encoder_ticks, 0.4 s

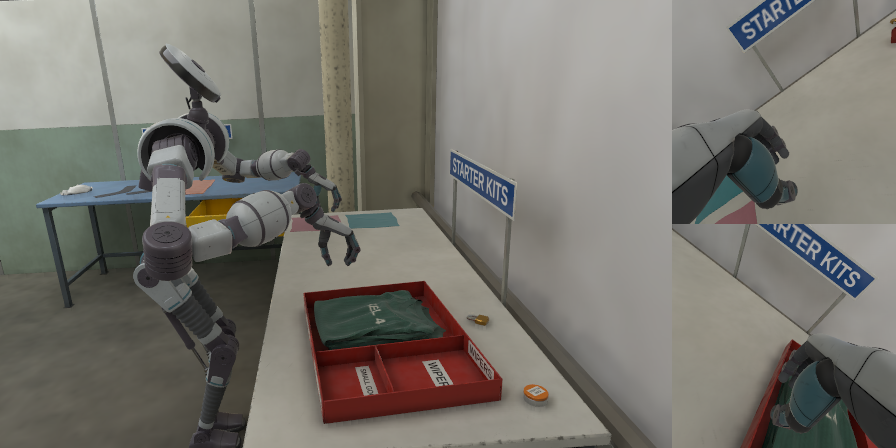R joints 30 69 -20 131 44 -69 44, 559 -332 965, 0 0 -100, 100 8 0, 40, tips 21 28 153, 30 88 155, 6 88 154. L joints 26 65 -15 132 44 -73 40, 557 327 966, 0 -1 -100, -100 9 0, 40, tips 21 -28 154, 30 -88 154, 6 -88 154. Torso joints 509. Base. Camera 466 -1799 1539, 6 95 -29, 100 -7 -4
2386,2833,1816,3543,2545,1258,2548,40,21,28,153,30,88,155,6,88,154,2346,2782,1882,3546,2545,1221,2504,40,21,-28,154,30,-88,154,6,-88,154,509,0,0,2048

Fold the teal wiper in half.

2385,2833,1816,3542,2545,1259,2547,40,22,28,153,30,88,155,6,88,154,2347,2781,1881,3546,2545,1220,2504,40,21,-28,153,30,-88,154,6,-89,154,509,2,73,2044
